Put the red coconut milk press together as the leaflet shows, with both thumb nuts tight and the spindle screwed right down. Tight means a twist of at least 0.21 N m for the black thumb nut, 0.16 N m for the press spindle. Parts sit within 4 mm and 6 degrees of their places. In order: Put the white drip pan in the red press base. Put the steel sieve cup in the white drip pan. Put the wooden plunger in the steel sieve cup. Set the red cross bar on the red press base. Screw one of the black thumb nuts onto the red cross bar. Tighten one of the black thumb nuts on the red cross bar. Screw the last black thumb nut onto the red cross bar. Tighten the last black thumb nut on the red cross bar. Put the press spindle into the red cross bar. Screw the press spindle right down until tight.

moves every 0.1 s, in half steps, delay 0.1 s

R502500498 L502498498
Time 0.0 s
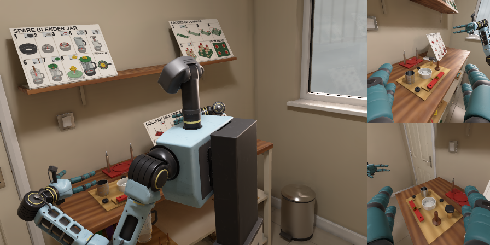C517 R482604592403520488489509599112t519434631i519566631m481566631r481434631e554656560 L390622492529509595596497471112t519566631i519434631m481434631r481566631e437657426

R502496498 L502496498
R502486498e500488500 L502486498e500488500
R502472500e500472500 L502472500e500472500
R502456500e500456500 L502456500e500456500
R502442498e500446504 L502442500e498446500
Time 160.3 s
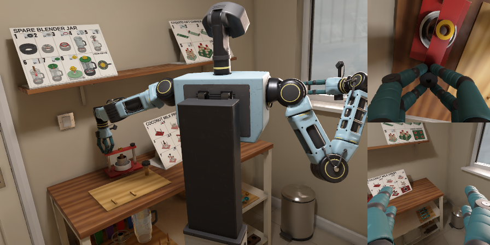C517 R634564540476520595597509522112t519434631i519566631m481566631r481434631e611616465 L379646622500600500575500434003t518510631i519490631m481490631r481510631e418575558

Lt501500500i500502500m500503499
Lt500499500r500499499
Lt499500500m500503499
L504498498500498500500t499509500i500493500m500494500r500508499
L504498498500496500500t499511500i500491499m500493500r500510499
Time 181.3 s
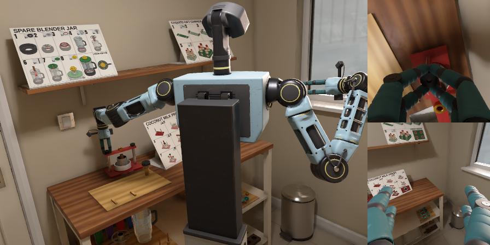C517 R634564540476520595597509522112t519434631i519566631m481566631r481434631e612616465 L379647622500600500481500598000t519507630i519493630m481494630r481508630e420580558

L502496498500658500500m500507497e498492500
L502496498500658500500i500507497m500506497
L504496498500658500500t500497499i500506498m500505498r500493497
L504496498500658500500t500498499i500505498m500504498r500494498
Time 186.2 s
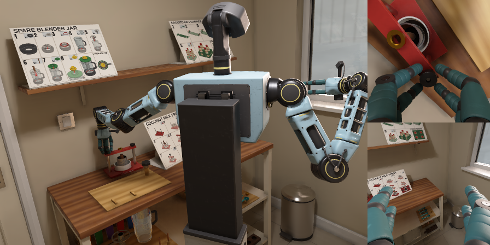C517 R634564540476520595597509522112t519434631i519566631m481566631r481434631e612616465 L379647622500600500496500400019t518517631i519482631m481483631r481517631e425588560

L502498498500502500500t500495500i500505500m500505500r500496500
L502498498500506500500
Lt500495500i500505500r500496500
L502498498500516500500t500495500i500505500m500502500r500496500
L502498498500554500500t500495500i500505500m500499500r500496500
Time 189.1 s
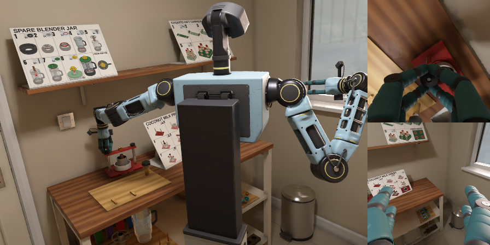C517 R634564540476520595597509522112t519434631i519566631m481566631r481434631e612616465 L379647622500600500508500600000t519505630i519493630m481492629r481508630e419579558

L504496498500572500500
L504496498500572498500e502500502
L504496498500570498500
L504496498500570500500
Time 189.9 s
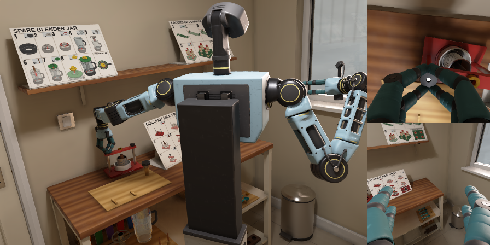C517 R634564540476520595597509522112t519434631i519566631m481566631r481434631e612616465 L379647622500600500577500564000t519504630i519493631m481493629r481507630e419578558

L504496498500572500500
L504496496500572500500
L504496498500568500500
L504496498500556500500
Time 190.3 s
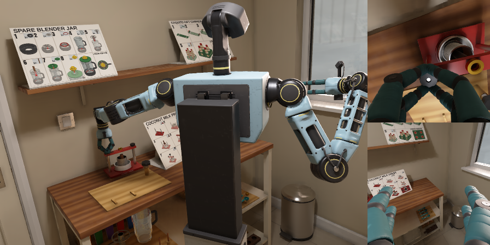C517 R634564540476520595597509522112t519434631i519566631m481566631r481434631e612616465 L379647622500600500596501529000t519501629i519493630m481494629r481507630e419577558

L504496498500542500500
L502496498500532500500
L502494498500528500500
L504498498500496500500
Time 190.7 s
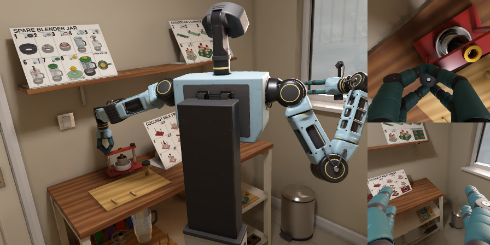C517 R634564540476520595597509522112t519434631i519566631m481566631r481434631e612616465 L379647622500600500600500501000t520500628i519492631m481496628r481508630e419576558

hold
hold
hold
hold
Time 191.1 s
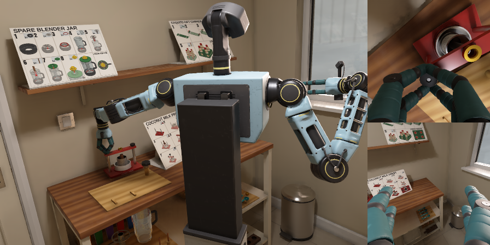C517 R634564540476520595597509522112t519434631i519566631m481566631r481434631e612616465 L379647622500600500600500504000t520500628i519493630m481495629r481508630e419576558

L504496498500512500500
L504496498500524500500
L504496498500534500500
L504496498500536500500
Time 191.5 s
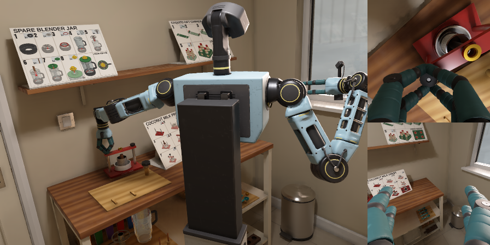C517 R634564540476520595597509522112t519434631i519566631m481566631r481434631e612616464 L379647622500600500600500497000t520500628i519492630m481496628r481508630e419576558

L504496498500528500500
hold
hold
hold
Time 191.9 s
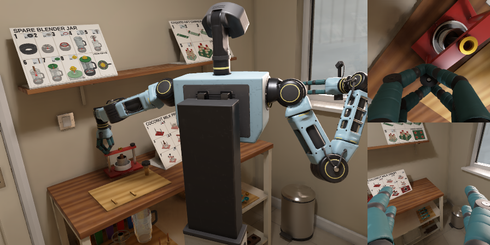C517 R634564540476520595597509522112t519434631i519566631m481566631r481434631e612616465 L379647622499600500599500484000t520499628i519492631m481497628r481509631e418576558

hold
Li500514494
Lt499504501i500508497m500499500r500493497
Lt499514502i500497499m500490502r500503499
Lt499520503i500489500m500484503r500510500
Lt499522503i500488500m500482503r500510500
Lt499523505i500489501m500480504r500510501
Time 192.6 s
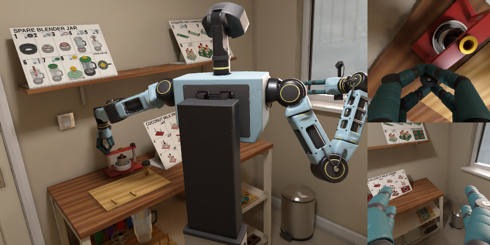C517 R634564540476520595597509522112t519434631i519566631m481566631r481434631e612616465 L379647622500600500599500483000t520502627i519489630m481495628r481512630e418576558

Lt499514502i500495500m500481503r500505500
Lt499502501m500493501r500502500
Lt500497500m500501500
hold
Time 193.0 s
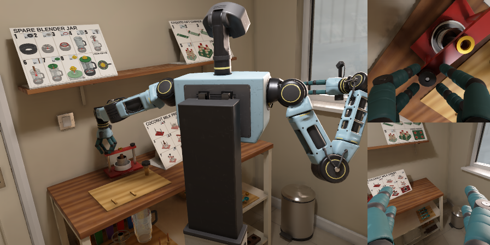C517 R634564540476520595597509522112t519434631i519566631m481566631r481434631e612616464 L380647622500600500598500483029t519525631i519479631m481475631r481520631e419576558

hold
Lm500502500
hold
hold
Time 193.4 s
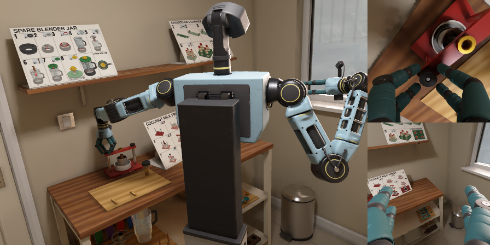C517 R634564540476520595597509522112t519434631i519566631m481566631r481434631e612616464 L380647622500600500598500483025t519521631i519480631m481479631r481520631e418576558

hold
hold
L506470498t500512500i500488500m500488500r500512500
L518446495500496500500t500514500i500486500m500486500r500514500
L555444488500478500500
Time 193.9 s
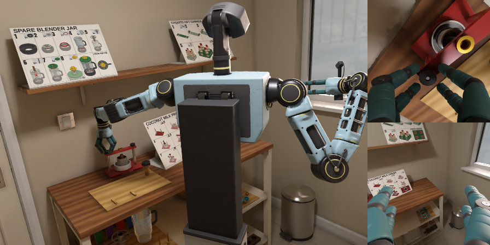C517 R634564540476520595597509522112t519434631i519566631m481566631r481434631e612616464 L380645622500600499598500483035t519526631i519475631m481475632r481525631e418576558

L593460477500456500500i500493500
L614482471500436500500
L616496469502428500500e507544431
L612506471502424498500
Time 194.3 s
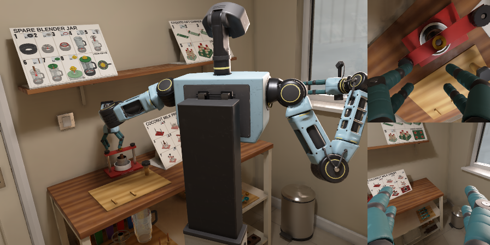C517 R634564540476520595597509522112t519434631i519566631m481566631r481434631e612616464 L393639619499600500600501506052t519534631i519466631m481466631r481534631e417578548

L608514476500424498500
L605518478500422498500
L604520476500422498500
L608522476500422498500
